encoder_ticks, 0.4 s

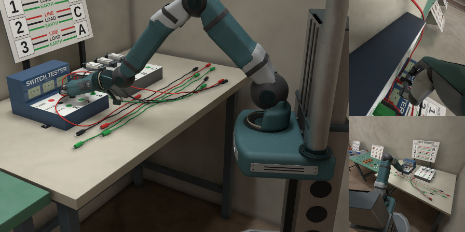R joints 10 34 108 -40 -79, 734 -145 85, 64 -71 -30, 74 67 2, 1, tips 18 34 106, 19 54 109, 7 45 63. Torso joints 477. Base. Camera 203 1272 667, 10 -90 -43, -99 -11 -1
2158,2439,3282,1597,1152,1,18,34,106,19,54,109,7,45,63,477,0,0,2048

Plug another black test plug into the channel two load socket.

2159,2445,3270,1608,1151,0,19,47,98,23,35,95,7,45,63,476,0,0,2048
